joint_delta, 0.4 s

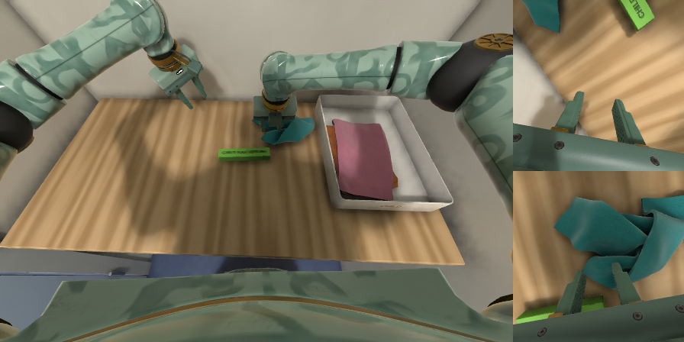R joints 99 17 -104 85 102 -85 96, 569 -62 54, 21 -1 -98, -1 -100 0, 39. L joints 88 32 -71 82 109 -104 -60, 613 160 134, 18 -16 -97, -63 74 -24, 42. Torso joints 266. Base. Camera 163 -2 484, 50 -2 -87, -3 -100 0

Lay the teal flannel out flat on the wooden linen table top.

R490498497496488508499500 B500500500
